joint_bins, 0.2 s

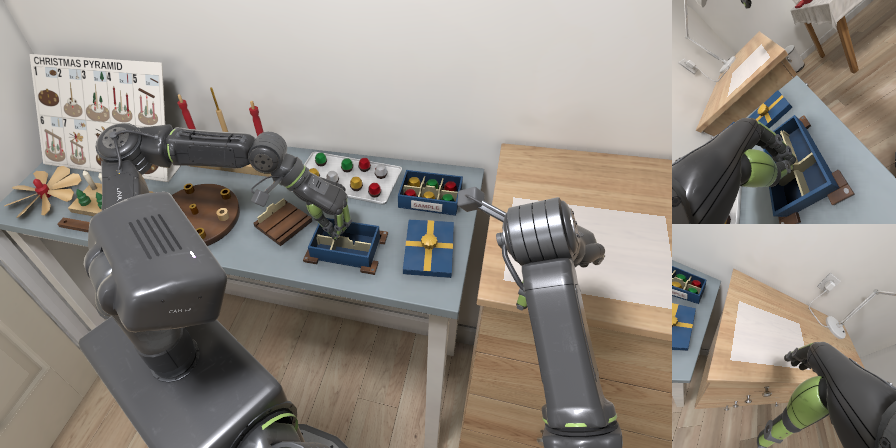R joints 115 58 -74 100 -95 97 -139, 474 -290 227, 0 0 -100, 100 0 0, 96, tips 15 -12 123, 21 106 124, 4 106 125, -13 107 122, -28 104 102. L joints 120 58 -114 115 113 -46 -12, 435 145 52, 3 -6 -100, -47 88 -7, 0, tips 16 -47 123, 24 -52 125, 7 -50 124, -10 -41 60, -21 -41 54. Torso joints 232. Base. Camera -12 -449 848, 42 55 -72, 71 -69 -11

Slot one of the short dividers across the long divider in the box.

128 128 128 128 128 128 128 255 128 128 128 128 128 128 128 128 128 128 128 128 128 128 128 126 128 127 128 126 130 127 0 128 128 128 128 128 128 128 128 128 128 128 127 128 128 128 128 128 128 128
